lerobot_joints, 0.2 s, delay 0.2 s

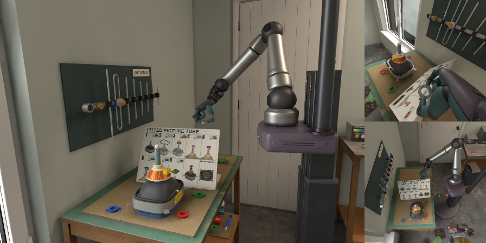R joints 81 29 49 119 33 38 -73, 412 -106 308, -11 36 -93, 96 28 0, 19, tips 18 23 107, 17 68 108, 6 45 63, -10 43 56, -22 42 51. Torso joints 820. Base. Camera 243 1130 552, 22 -96 -18, -98 -22 -3
{"j1.pos": 81.3, "j2.pos": 29.2, "j3.pos": 49.1, "j4.pos": 119.0, "j5.pos": 33.4, "j6.pos": 37.9, "j7.pos": -72.7, "grip.pos": 20, "thumb_x.pos": 17.6, "thumb_y.pos": 23.0, "thumb_z.pos": 107.0, "index_x.pos": 17.0, "index_y.pos": 68.2, "index_z.pos": 108.4, "middle_x.pos": 6.1, "middle_y.pos": 45.4, "middle_z.pos": 62.9, "ring_x.pos": -10.4, "ring_y.pos": 42.7, "ring_z.pos": 56.0, "little_x.pos": -22.0, "little_y.pos": 42.0, "little_z.pos": 51.2, "t1.pos": 819.9, "forward.pos": 0.0, "left.pos": 0.0, "turn_left.pos": 0.0}

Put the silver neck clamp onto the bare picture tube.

{"j1.pos": 65.8, "j2.pos": 25.5, "j3.pos": 57.3, "j4.pos": 127.7, "j5.pos": 51.4, "j6.pos": 7.5, "j7.pos": -58.2, "grip.pos": 4, "thumb_x.pos": 17.6, "thumb_y.pos": 28.0, "thumb_z.pos": 105.1, "index_x.pos": 18.2, "index_y.pos": 59.2, "index_z.pos": 104.4, "middle_x.pos": 6.1, "middle_y.pos": 45.5, "middle_z.pos": 62.9, "ring_x.pos": -10.6, "ring_y.pos": 42.5, "ring_z.pos": 56.3, "little_x.pos": -21.5, "little_y.pos": 41.7, "little_z.pos": 51.5, "t1.pos": 819.9, "forward.pos": 0.1, "left.pos": 0.1, "turn_left.pos": 0.0}
